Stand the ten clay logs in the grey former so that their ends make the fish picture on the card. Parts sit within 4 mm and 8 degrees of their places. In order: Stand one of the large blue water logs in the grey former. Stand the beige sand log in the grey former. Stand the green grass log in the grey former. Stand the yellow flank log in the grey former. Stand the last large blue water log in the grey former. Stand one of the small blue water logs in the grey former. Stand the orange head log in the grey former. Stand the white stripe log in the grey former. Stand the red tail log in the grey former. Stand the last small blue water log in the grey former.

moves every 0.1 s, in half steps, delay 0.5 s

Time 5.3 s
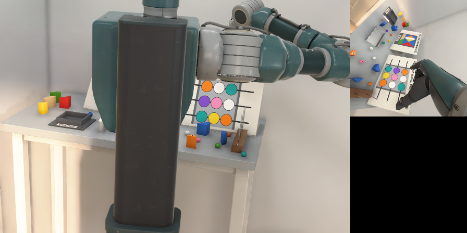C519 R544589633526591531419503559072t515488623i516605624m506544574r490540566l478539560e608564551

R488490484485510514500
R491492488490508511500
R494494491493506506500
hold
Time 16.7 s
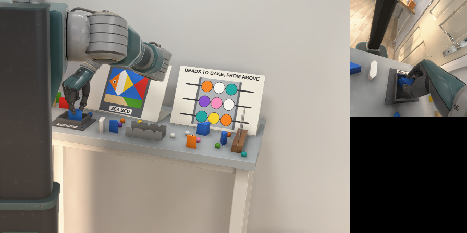C519 R427639651498600498439497421006t515534624i516564625m506545563r490543556l478542551e488585610

R498502499t500501500i500499500
Rt500499500i500501500
R500498498t500499500i501502500
R500496498t500498500i500502500
R500494498t500497500i500503500
R499486496t500493500i500505500m500499504r500498503l501498502
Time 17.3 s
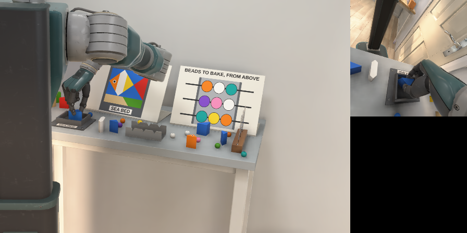C519 R427640651498600498439497421006t515533624i516564625m506545563r490543556l478542551e488585610

R498476499500502500500t500493500i499503500m500499506r500497504l501497503
R494468501500506500500m500500506r500498507l500498505
R489468507500512500500m500500506l500499504
R476478520500528500500m500500505r500500504e496486507
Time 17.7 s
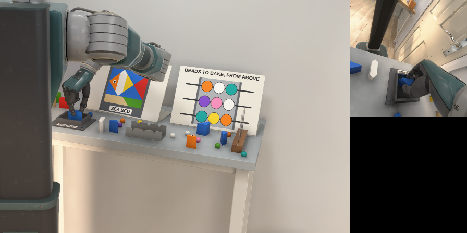C519 R427640651498600498439497421009t515531624i516566626m506545563r490543556l478542551e488585610

R464490536500544500500m500499504r500500502l501500502
R452496549501558498500m500500502r500500502
R448498556501566498500m500500502r500500502l500500502
R446498559502572500500
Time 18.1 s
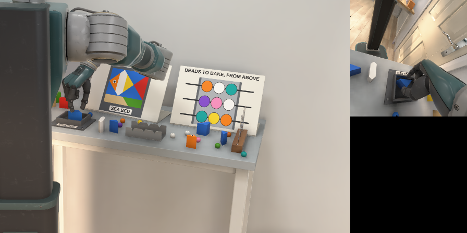C519 R427636651498600498437497422018t515524624i515570626m506544568r490540560l479539554e488584610

R445500559502572500500
R444500557502572500500
R443498559502572500500e474492511
R443498559501572498500
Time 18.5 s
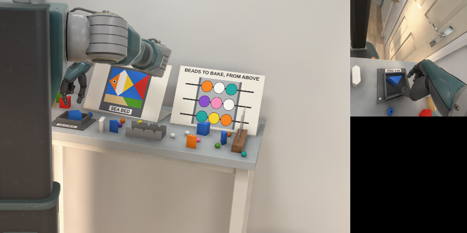C519 R421633658499600498419498442018t515524624i515570626m506543573r490540565l479539558e487582611

R445498559501572498500
R445500555502568500500
R452504549502560500500
R465510533502544500500
